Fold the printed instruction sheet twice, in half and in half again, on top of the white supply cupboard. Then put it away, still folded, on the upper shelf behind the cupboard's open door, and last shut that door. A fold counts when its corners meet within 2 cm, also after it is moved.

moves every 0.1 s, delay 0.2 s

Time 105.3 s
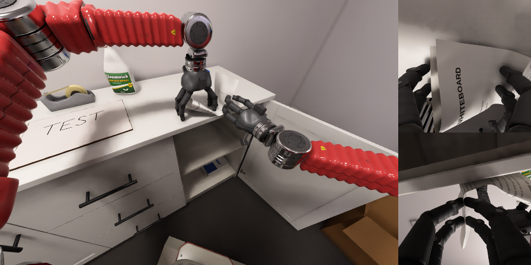C544 R528566352456500590411488456000t518494647i518506648m482507648r482493648e627559262 L500575352501600500590499544111t518564646i518436647m482437647r482563647e422514322 E516544

R489493494507499486500
R486494493507499486500e493484511
R485497492507500486500
R486499493506500488500 Lr500499500
R492500496503500494500
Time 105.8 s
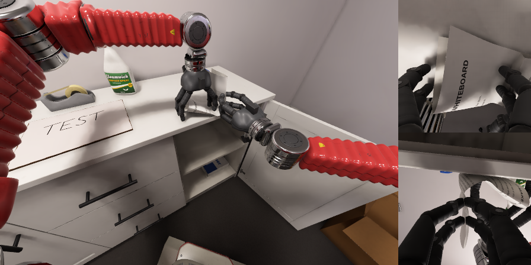C544 R523563349456500590411515456000t517494647i518506648m482507648r482493648e625553266 L499575352502600501590498544109t518562647i518437647m482437647r482564646e422514322 E516544

Li500499500
hold
hold
hold
hold
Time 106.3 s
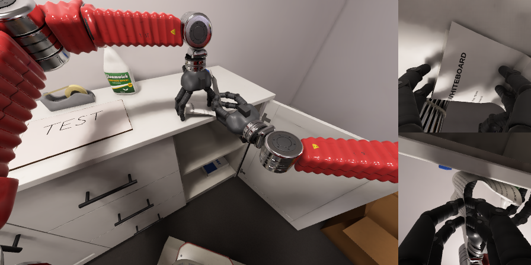C544 R520563348456500590414528458000t517494647i518506648m482507648r482493648e622550268 L499575352501600500590499544110t518562647i518437646m482437647r482563647e422514322 E516544

L497498500
L494494500
L488493495r500501500
R500498499500500499500 L482495489500499501500
R499498499503500494500 L478497487
R498498499506499489500 L478498487
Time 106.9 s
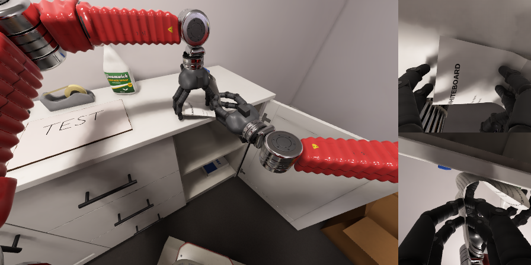C544 R519563347456500590414527457000t517495647i518506648m482507648r482493648e622550268 L495574351500600500590500544110t518562647i518437646m482437647r482563647e418513320 E516544

R498498500507499487500 L479499486
R497498499507500486500 L478499486500499500500
R497499499506500486500 L478499487e478500490
R497499499506499487500 L480499487e480499490
R498499499507499487500 L488498491
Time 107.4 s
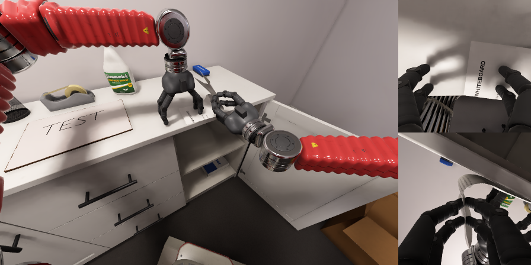C544 R518563347455500589422549461000t517495647i518506648m482506648r482493648e621545270 L484574344500600500589500546110t518562647i518437646m482437647r482564647e405513315 E516544

R498500498507500487500 L496498497
R499500499504500492500
hold
R500498499
hold
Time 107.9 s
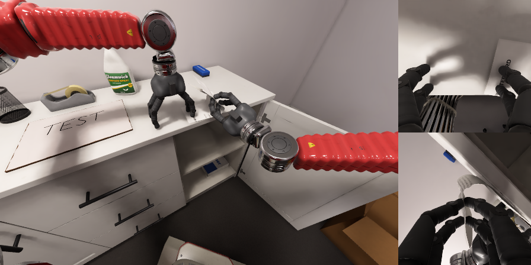C544 R517564347454500589434567466000t516495647i518506648m482506648r482493648e620541271 L479574341500600500589500546110t518562647i518437646m482437647r482564647e402514314 E516544

hold
hold
R502498500497500506500 Lt500502500i500499500m500498500r500501500
R504497502494500512500e505507496 Lt500506500i500495500m500494500r500505500
R506497502493500515500e505508495 Lt500508500i500493500m500493500r500507500
R506497502492500515500e506511494
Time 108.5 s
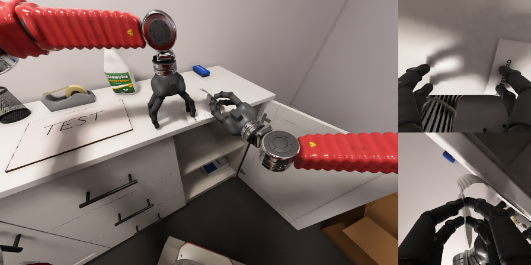C544 R518563348454500589428559463000t517495647i518506648m482506648r482493648e621543270 L479574341500600500589500546114t518565647i518435646m482435647r482565647e402514314 E516544

R505497502492500515500e506512494
R506498503492500515500e505512494 L501498501m500499500
R506498502493500515500e505512494 L506494509
R506499502493500515500 L512490517
R506500503492500515500 L517489519
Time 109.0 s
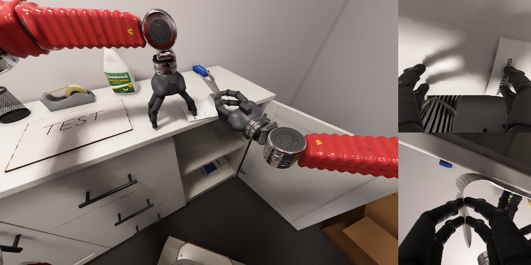C544 R522562349454500589415530456000t517494647i518506648m482507648r482493648e624549267 L481573343500600500589500546126t518571647i518429646m482429647r482571647e404513315 E516544

R507499503492500515500 L520490517
R506499502493500515500 L522492515
R505499502493500515500 L522494514
R505500502492500515500 L520499513
R505500501492500515500 L517503510
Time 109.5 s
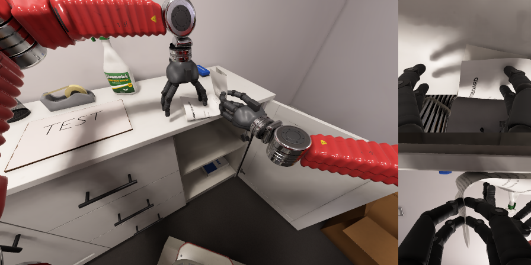C544 R525563351454500589411499454000t518494647i518506648m482507648r482493648e626555264 L491569353500600500589500546126t518571647i518429646m482429647r482571647e416512319 E516544

R505500501493500515500 L510508505e510501503
R504500502493500515500 L503511502
R505501502492500515500 L500512500
R505501502493500514500 L499513499
R503500501496500509500 L500507499
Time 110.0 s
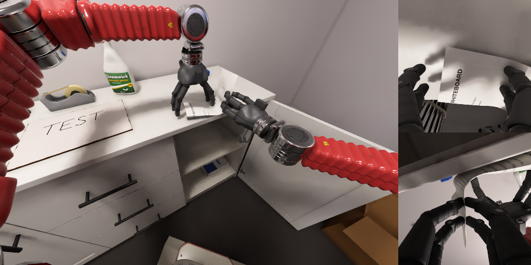C544 R527564352454500589415470456000t518494647i518506648m482507648r482493648e626561261 L496573356500600500589500546126t518571647i518429646m482429647r482571647e422512321 E516544

Re501499499
Lt500499500
L499501499r500499500
hold
hold
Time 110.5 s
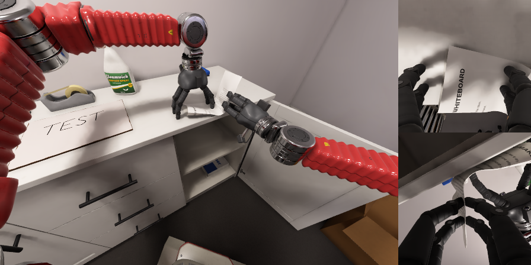C544 R529565353454500589419459458000t518494647i518506648m482507648r482493648e627564260 L496576356500600500589499546126t518571646i518429646m482429647r482571646e421514322 E516544

Lm500501500r500498501
hold
L500494500t500498500
L500483501499502501500t500498501
L504478503500506500500
L510481506500510500500t500501500r500501500
L514491508500511500500
L515499509500510500500
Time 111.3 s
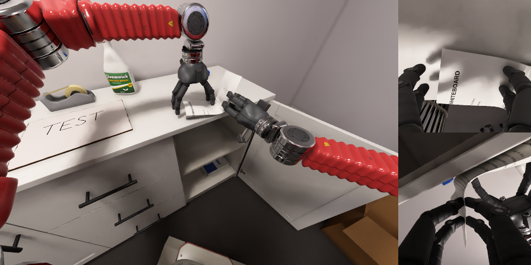C544 R529564353454500589419459458000t518494647i518506648m482507648r482493648e627563260 L498570357500600500592500540124t518570647i518429646m482430646r482570647e425512322 E516544

L511506507500508500500
L505511503501505500500
L500513501
L498514499500501500500r500499500
L499514500
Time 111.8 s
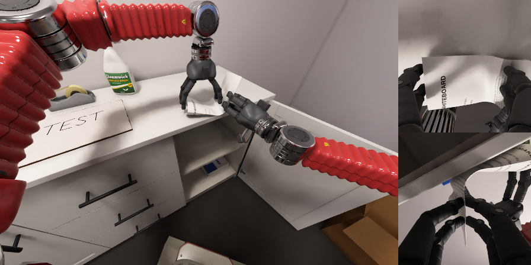C544 R529565353454500589419459458000t519494647i518506648m482507648r482493648e627563260 L503571361500600500596500526125t518571647i518429646m482430646r482571647e430514323 E516544

Lr500494502
Lr500492503
Lr500490503
Lr500489504
Lr500488504
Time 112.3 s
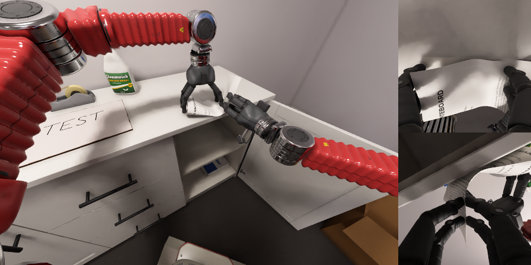C544 R529566353455501589418459459000t519494647i518506648m482507648r482493648e627563260 L503575361503600500597497524126t518571647i518429646m482430646r482576644e428516324 E516544

Lr500488504
L497503499r500487504
L494501498r500486505
R499494498 L492501497r500486505
L489502497r500485505
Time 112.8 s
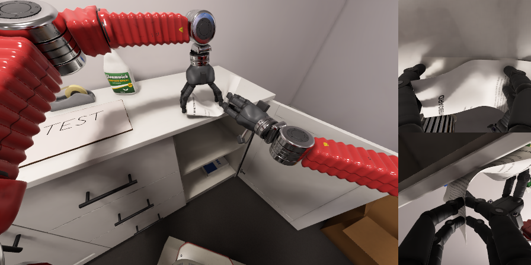C544 R528566353454501589419459459000t519494647i518506648m482507648r482493648e627563260 L503574361503600500597497524126t518571647i518429646m482430646r482575644e428516324 E516544

L490504497r500483506
L493506498r500481506
R500495499502502498500 L496506499r500479507
R499494498503504494500 Lr500477507
R497494497505506491500 L496505499r500475507
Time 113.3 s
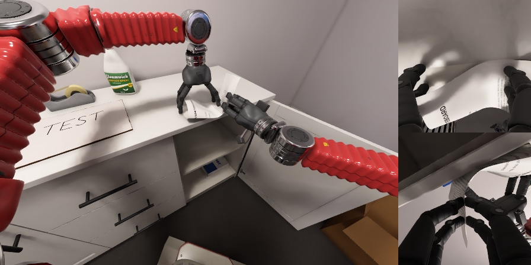C544 R528565353455501589418460459000t519494647i518506648m482507648r482493648e626563260 L500575360503600500597497525126t518571647i518429646m482430646r482578644e425516323 E516544

R496493496506507490500 Lr500474507
R497493496506508491500t500533478 L497505499r500473507
R497492496506508491500 Lr500473507
R496492496506507490500 Lr500472507
R496491496506507490500 Lr500472507
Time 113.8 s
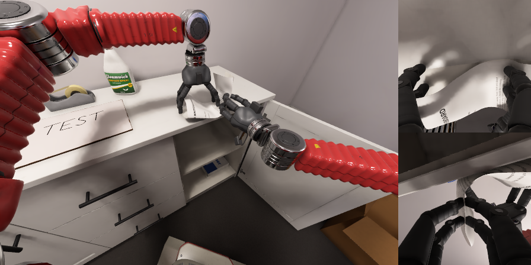C544 R526565351465502594408478467000t518495647i518506648m482507648r482493648e623561266 L500574360504600500597496525126t518571647i518429646m482430646r482575645e424516323 E516544

R497493497505506493500 Lr500476505
Lr500486503
Lt501497501r500490502
Lr500494501
Lt501497501r500496500
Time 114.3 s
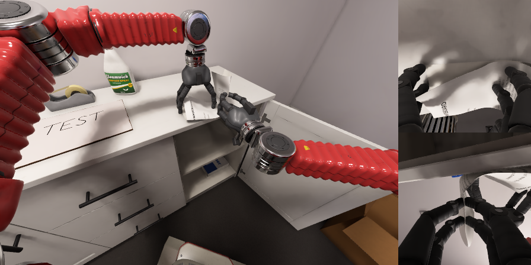C544 R525564351472501596405489473000t518495647i518506648m482507648r482493648e619560269 L500575360503600501597497525126t518572646i518429646m482430646r482558650e424516323 E516544

Lt501496501r500498500
Lr500501500
Lt502495502r500502500
Lt502494502r500504499
Lr500505498
Lt501493502r500506498
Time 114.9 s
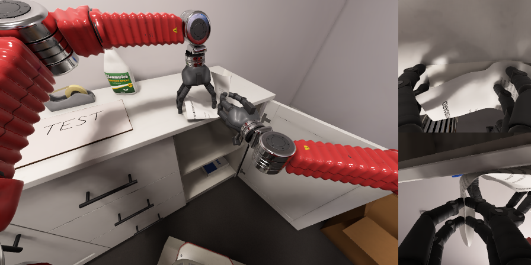C544 R525564351472501596404489473000t518495647i518506648m482507648r482493648e620560269 L500575360503600501597497525126t519573646i518429646m482430646r482562649e424516323 E516544

Lt501492503r500507498
Lr500508498
Lt500498501r500505499
Lt499502499
R500499499500500499500 Lt499502499
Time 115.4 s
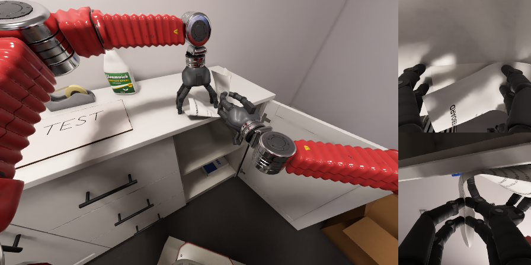C544 R525563351472500596404489473000t518495647i518506648m482507648r482493648e619560269 L500576360502600500597498525122t520567648i518429646m482430646r482571646e425517323 E516544

hold
Lt499501500r500499500
Lr500498500
hold
Lr500497501
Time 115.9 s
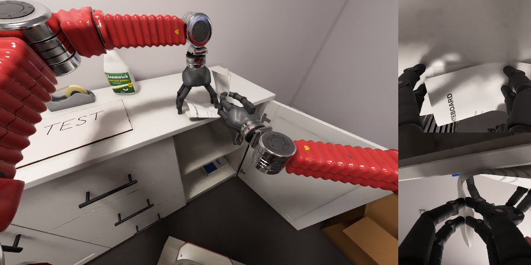C544 R525564351472500596404490473000t518495647i518506648m482507648r482493648e620560269 L500576360501600500597499525125t519570647i518429646m482430646r482573646e426516323 E516544

Lr500497501
Lm500500501r500496501
hold
L498498498500499501500i500501501
L495494495500498501500r500496502
L491493491500497501500e492493496
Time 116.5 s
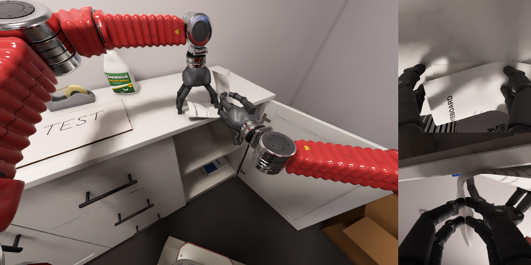C544 R525564351472500596404489473000t518495647i518506648m482507648r482493648e620560269 L500576360501600500597499525125t518570647i518429646m482429647r482572646e425516323 E516544

L487494486500496500500m500500499r500499501e485493494
R499499498501499497500 L483496483500496500500i500500499r500501500
R497499498504497491500 L481498483500496500500r500502499
R495498497506495486500e503486499 L481498483500496500500
R495498497505494485500 L480498483500496500500i500499500
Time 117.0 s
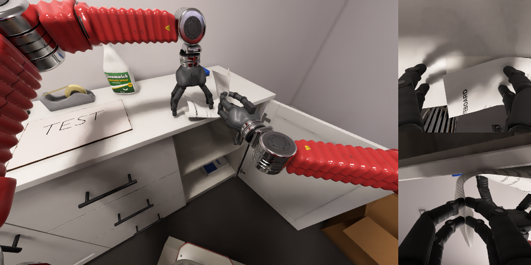C544 R525563350472500596404491472000t518495647i518506648m482507648r482493648e620559269 L494573355500600500595500531124t518570647i518430647m482430647r482569647e419513321 E516544

R495498497505494485500 L478498485499497500500
R495499497505494485500 L477499486499497500500
R495499497506495484500 L477499486500497500500
R494498497507497484500 L477498485500497501500
R494500497507499484500 L481499488500497501500
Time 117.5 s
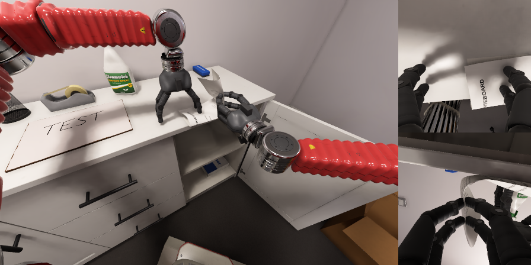C544 R522563349461500592410523462000t517495647i518506648m482507648r482493648e622551269 L481574346501600500593499538125t518570647i518429647m482430646r482571646e403514315 E516544

R494500497507500484500 L491499494
R494500496507500484500e493485507
R495499497507500484500 L500498499
R495499497505500487500
R497500498502500494500
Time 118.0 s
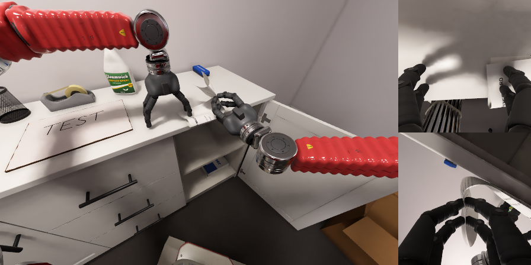C544 R519564348459500591423554466000t516495647i518506648m482507648r482493648e619544272 L475574342500600500591500541125t518570647i518429647m482430646r482571646e399515313 E516544

hold
R500498500
hold
hold
hold
L500499499
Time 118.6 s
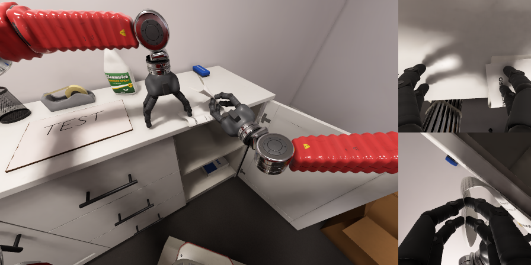C544 R518564348459500591428561468000t516495647i518506648m482506648r482493648e618543273 L475574342500600500591500541125t518570647i518429647m482430646r482571646e399515313 E516544

L500502499
R500499499 L500505499
R499500497501499499500
R497500495501498498500
R497500495501497498500
R496500495501497498500
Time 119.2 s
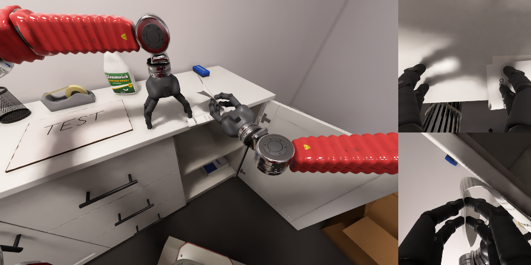C544 R517565347458500591429562467000t516495647i518506648m482506648r482493648e618543272 L475576342500600500591500541125t518570647i518429647m482430646r482570646e398516313 E516544

R496501495501497499500
R496500495501497499500
R498500497500498499500
hold
hold
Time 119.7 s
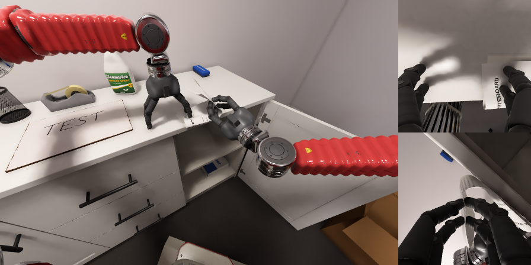C544 R516565345454500589432564464000t516495647i518506648m482506648r482493648e619543272 L475575342500600500591500541125t518570647i518429647m482430646r482570646e398516313 E516544

R500498499
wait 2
L499493496500499500500t500497500i500503500m500504500r500496500
L498489491500498500500t500495500i500505500m500506500r500495500
L495491485500496500500i500505500r500495500
R500499499501500499500 L491496481500496500500t500497500i500504500m500504500r500496500
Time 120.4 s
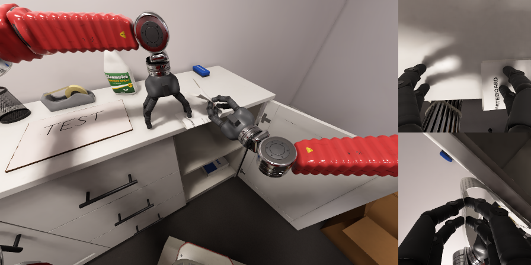C544 R516565345453500588432564464000t516495647i518506648m482506648r482493648e619543272 L475573340500600500591500542119t518567647i518432647m482433647r482567647e398515312 E516544

R499500498503500493500 L490500479500496500500t500498500i500503500m500502500
R497500496506499488500 L491502479500496500500i500500499r500499500e487500491
R496500495508499486500 L496505486t500489502i500519502m500520502r500480502e494501496
R497500495508499486500 L501508494t500501500i500501500m500500501r500499500e499501500
R497501496508499485500 L502506498t500501499m500496499r500503499
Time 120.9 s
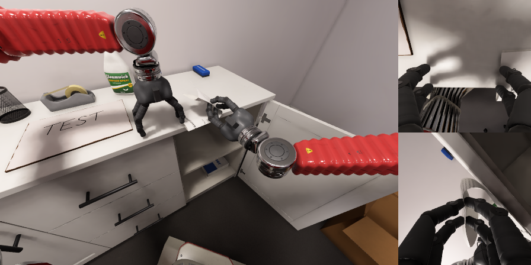C544 R515566343453500588443576469000t516495647i518506648m482506648r482493648e618540273 L471574331500600501588500548106t518562648i518440647m482441647r482560647e392515308 E516544

R496501495508500485500e494486505 Li500491499r500510499
R495502495508500485500e492486506 Lt500501499i500496499m500493498r500505499
R495502496508500486500e492489506 Lr500504500
R494503497508500486500 Lm500499500
R494503497508500486500
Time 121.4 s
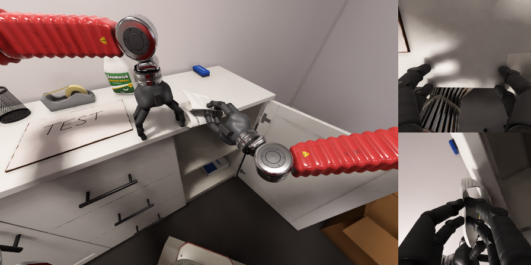C544 R512567341452500588466592482000t516495647i518506648m482506648r482493648e614534275 L471576330500600500588500548109t518563647i518437647m482436646r482562647e392515308 E516544

R494503496508500485500 Lr500502500
R495504496508500485500
R495505497508500486500 Lm500501500
R496504498507500487500 Lr500500499
R497502498504500491500 Li500499500
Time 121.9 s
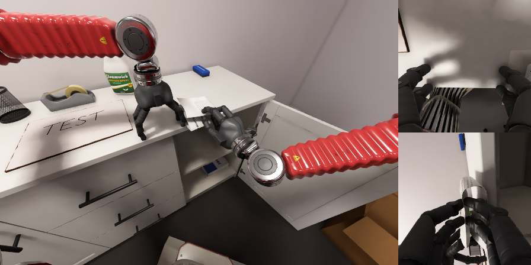C544 R510570340452500588492600496000t516495647i518506648m482506648r482493648e609530279 L471576330500600500588500548110t518563646i518437646m482436646r482564647e392515308 E516544

Re494495502
hold
R499499499 Lr500501500
hold
hold
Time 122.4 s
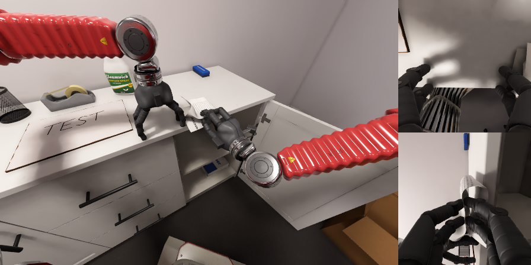C544 R509572340452500588500600499000t516495647i518506648m482506648r482493648e607528280 L471576330500600500588500548110t518563647i518437646m482437646r482563646e392515308 E516544

Lr500501500
hold
L497495499t500497500i500504500m500504500r500496500
L491487497t500493500i500507500m500508500r500493500
R500498499501500500500 L491474497t500490500i500510500m500511500r500490500
R500498499 L496461500t500490500i500511500m500511500r500489500
L501456504t500493500i500512500m500511500r500488500
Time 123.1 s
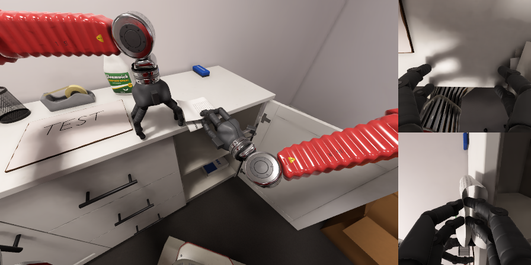C544 R509571339452500588500600500000t516495647i518506648m482506648r482493648e607528280 L469572330500600500588500548101t518558647i518442646m482443646r482558646e390514306 E516544

L505457506t500495500i500512500m500511500r500488500
L511464509499500501500t500495500i500512500m500512500r500488500e519480503
L520474514499501502500t500494500i500511500m500512500r500489500
L527484518499501502500t500492500i500511500m500511500r500489500
L530489519499501502500t500492500i500505500m500505500r500495500
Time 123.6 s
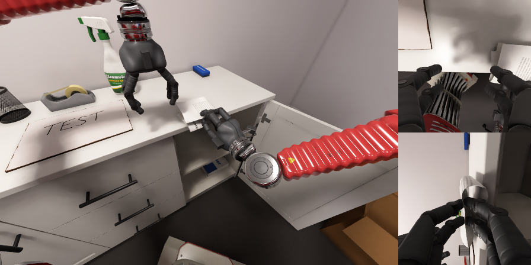C544 R509571339452500588500600500000t516495647i518506648m482506648r482493648e607528280 L472551333499600499588501548072t518547647i518459646m482460646r482540646e398505307 E516544

L529492519499502503500t500491500i500505500m500504500r500496500
L530493518499502503500t500495500
L529497518499501502500t500495500r500498500
L528502517499501503500t500495499i500507499m500507499r500492499
L526507515499501504500t500483496i500524493m500524493r500475493
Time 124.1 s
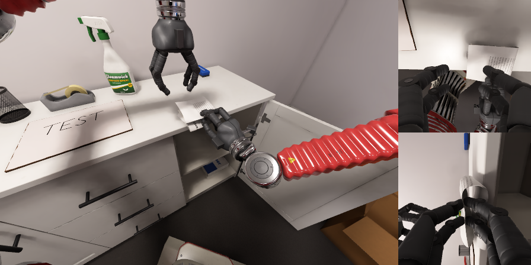C544 R509571339452500588500600500000t516495647i518506648m482506648r482493648e607528280 L487547343494600497589507545053t518536647i518467646m482468646r482533647e415501314 E516544

L526511514499501504500t500498500i500499500m500499500r500501500
L525513513499501504500
L524514513498501504500
L519510510499500503500
L509505504m500498501
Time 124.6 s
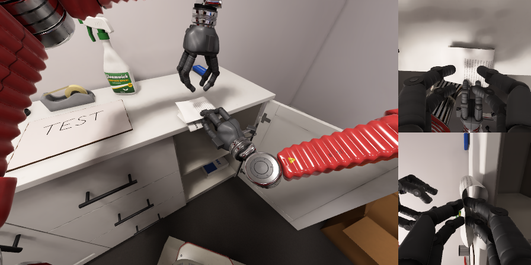C544 R509571339452500588500600500000t516495647i518506648m482506648r482493648e607528280 L502552352486599493589515543042t518530646i518472646m482472646r482528646e440504320 E516544

L501499500
hold
hold
hold
hold
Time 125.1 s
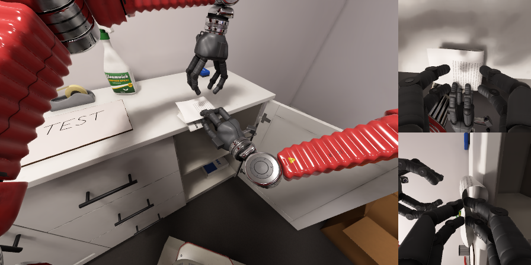C544 R509571339452500588500600500000t516495647i518506648m482506648r482493648e607528280 L506555355484598493589517543046t518531646i518469646m482468647r482531646e443505320 E516544

hold
L501505499499500501500t500499500i500501500m500502499r500499500e503499499
L502511498t500496500i500504500m500505499r500496500e502503501
L503513498500500501500t500492500i500508500m500508500r500492500e504505503
L501512499500500501500t500496500i500510500m500509500r500490500
L502512498499499501500t500496500i500504500m500504500r500496500
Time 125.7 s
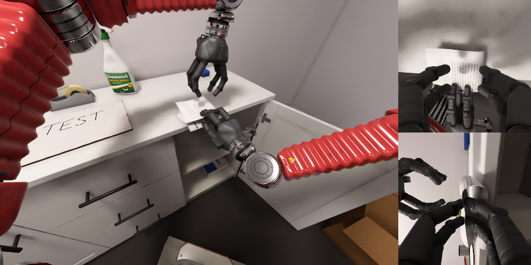C544 R509571339452500588500600500000t516495647i518506648m482506648r482493648e607528280 L507558354483598492588519543042t518529646i518471646m482471646r482529646e444506321 E516544

L502511498499499501500t500496500i500504500m500504500r500496500
R500499499 L501510499500500501500t500492498i500509497m500510497r500491497
R500500499 L500508499t500500501i500501500m500501500r500499500
R499501499 L500507499t500499500i500502500m500502500r500498500
R499501500 L499506499t500490496i500514495m500514495r500486495
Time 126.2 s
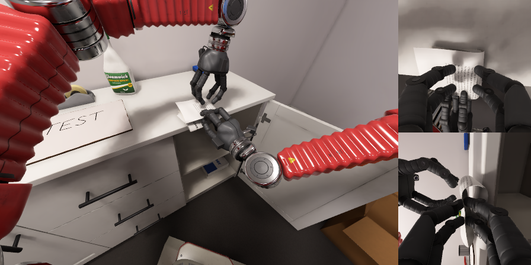C544 R509571339452500588500600500000t516495647i518506648m482506648r482493648e607528280 L508565354481598491588521543022t518519645i518482645m482482645r482518645e445509322 E516544

R500501500 L499506500t500499500i500499501m500498501r500501501
L500507499t500499500i500501500m500501500r500498500
R501499500 Lt500498500i500502500m500502500r500494499
L499502499t500503502i500495502m500495502r500504502
Lt500504502i500494502m500494502r500506502
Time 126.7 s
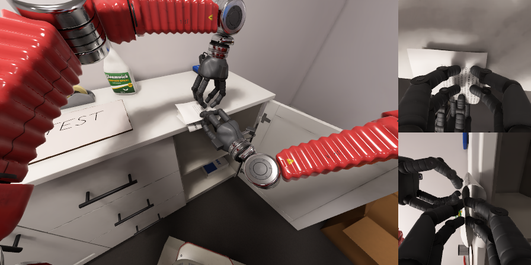C544 R509573339452500587500600500000t516495647i518506648m482506648r482493648e607529280 L508569354482598491588520544017t518517645i518485645m482484645r482516645e445510323 E516544

Lr500507502
Lt500502500r500507502
R500498499
Rt503532478i500457466m500457466r500544466 Lt500501500
R500497499t503523485i500467477m500467477r500533477 L500501499499500501500r500507503
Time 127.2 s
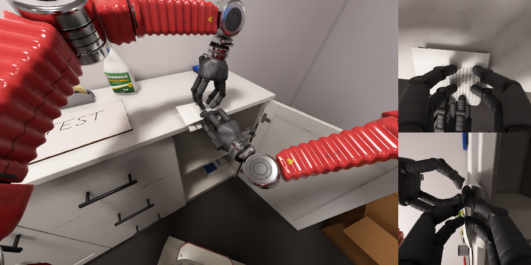C544 R509573339452500588499600500000t516495647i518506648m482506648r482493648e607529280 L508569354482598491588520543024t518520647i518480647m482480647r482518646e445510323 E516544

Rt503503495i500491492m500491492r500510492 L500502499499500502500
R500496498t503489499i500510498m500509498r500491498 L500503499
R500496497t502487500i500512500m500512500r500488500 L500503499r500507502
R502497494t501487501i500512500m500513501r500487501
R504499492t500495501i500510501m500507501r500493501 L500501500
